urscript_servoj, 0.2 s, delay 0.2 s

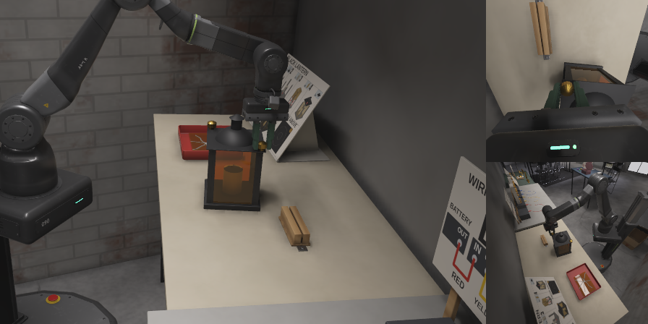R joints -32 45 61 0 74 -94, 605 268 196, 0 0 -100, -81 -59 0, 25. Torso joints 430. Base. Camera 1028 -964 738, -33 85 -42, 92 39 8
servoj([-0.5646, 0.7889, 1.0623, -0.0017, 1.2918, -1.6350])
rq_move(197)
set_torso([0.430])
set_base([0.000, 0.000, 0.0000])

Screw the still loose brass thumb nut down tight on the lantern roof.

servoj([-0.5650, 0.7889, 1.0628, -0.0009, 1.2893, -0.7511])
rq_move(255)
set_base([0.000, 0.000, 0.0001])
